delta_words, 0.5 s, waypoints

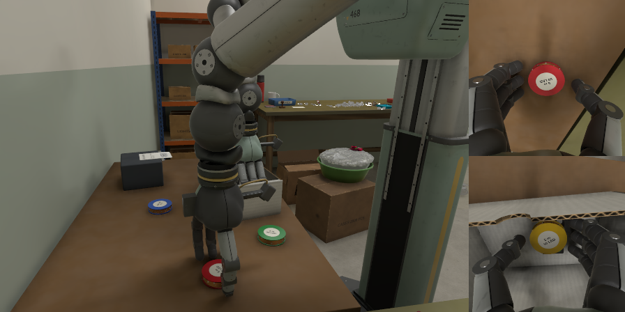R 26 308 692, 0 100 1, 33 1 -94, 68, tips 0 -42 145, 23 39 146, 0 44 147, -23 40 146. L -23 315 407, 0 100 1, 32 1 -95, 71, tips 0 47 145, 23 -42 147, 0 -42 147, -23 -43 147. Base. Camera 340, 0 30 95, 100 -1 0

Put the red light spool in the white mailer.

R right 0 tipaway 0 open 1t500498500i500503500m500498500r500501500 L right 1 down 7 tipaway 0 close 3t500499500i500500500m500502500r500502500 B500501500
